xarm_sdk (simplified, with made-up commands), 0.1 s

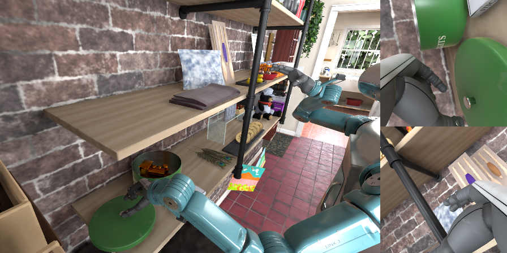R 395 -21 432, 41 91 8, 81 -40 42, 96, tips 15 -12 123, 21 106 124, 4 106 125. L 641 546 65, 52 58 -63, -77 64 -5, 30, tips 15 -16 124, 15 -78 125, 6 -43 74. Camera 232 778 524, 55 -73 -40, -79 -61 3
right.set_servo_cartesian([395.5, -21.1, 432.0, 79.8, -64.7, 164.9])
right.set_gripper_position(850)
right.move_thumb(15.0, -12.0, 123.1)
right.move_index(21.2, 105.6, 124.3)
right.move_middle(4.0, 106.3, 125.3)
left.set_servo_cartesian([640.5, 546.2, 64.7, -175.4, 50.9, -126.4])
left.set_gripper_position(265)
left.move_thumb(15.3, -15.8, 124.3)
left.move_index(15.3, -78.0, 125.3)
left.move_middle(6.3, -43.4, 74.3)

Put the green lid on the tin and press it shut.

right.set_servo_cartesian([395.5, -21.2, 431.9, 79.8, -64.7, 164.9])
left.set_servo_cartesian([643.9, 551.0, 52.7, -175.4, 50.9, -126.4])
left.set_gripper_position(202)
left.move_thumb(15.3, -20.6, 124.3)
left.move_index(15.3, -73.1, 125.3)
left.move_middle(5.5, -43.5, 74.0)
